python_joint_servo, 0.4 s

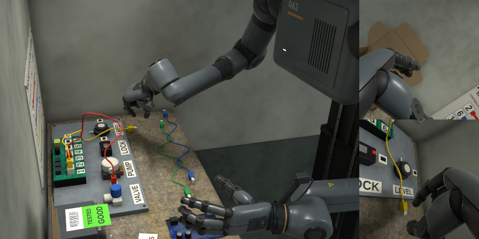R joints -14 37 -17 116 -14 -96 63, 391 -426 108, -28 -29 -92, 67 -74 3, 12, tips 17 26 123, 25 66 124, 6 44 74, -13 40 66. L joints -30 30 -26 119 19 16 84, 446 138 218, 47 -88 8, -88 -47 -4, 96, tips 17 13 122, 29 -106 123, 6 -107 125, -18 -107 121. Torso joints 791. Base. Camera 788 773 788, -36 -80 -49, -92 40 2
right.servo_j([-0.236, 0.647, -0.303, 2.016, -0.245, -1.672, 1.097])
right.gripper.move(0.012)
right.move_thumb(0.017, 0.026, 0.123)
right.move_index(0.025, 0.066, 0.124)
right.move_middle(0.006, 0.044, 0.074)
right.move_ring(-0.013, 0.040, 0.066)
left.servo_j([-0.518, 0.516, -0.455, 2.083, 0.340, 0.274, 1.462])
left.gripper.move(0.096)
left.move_thumb(0.017, 0.013, 0.122)
left.move_index(0.029, -0.106, 0.123)
left.move_middle(0.006, -0.107, 0.125)
left.move_ring(-0.018, -0.107, 0.121)
torso.move(0.791)
base.move(0.000, 0.000, 0.000)

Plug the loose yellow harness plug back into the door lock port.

right.servo_j([-0.108, 0.567, -0.270, 1.770, -0.292, -1.768, 1.243])
right.move_middle(0.006, 0.044, 0.075)
right.move_ring(-0.013, 0.041, 0.066)
left.servo_j([-0.518, 0.517, -0.455, 2.082, 0.340, 0.275, 1.463])
